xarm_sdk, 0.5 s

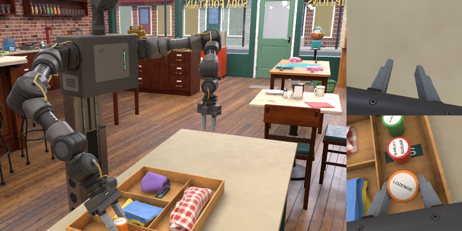R 665 -483 57, 55 15 -82, 26 -97 0, 45. L 505 269 152, 0 0 -100, 100 0 0, 40. Base. Camera 1357 -1106 657, -59 76 -26, 79 61 0
right.set_servo_cartesian([665.1, -483.3, 57.0, -179.9, -34.9, 14.9])
right.set_gripper_position(351)
left.set_servo_cartesian([504.6, 269.1, 152.2, -179.7, 0.0, 90.0])
left.set_gripper_position(307)
base.move(0.0, 0.0, 0.0)

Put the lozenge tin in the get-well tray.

right.set_servo_cartesian([664.4, -483.4, 48.1, -179.9, -34.8, 14.9])
right.set_gripper_position(315)
left.set_servo_cartesian([504.8, 269.2, 152.0, -179.7, 0.0, 90.0])
base.move(-0.2, 0.0, 0.0)
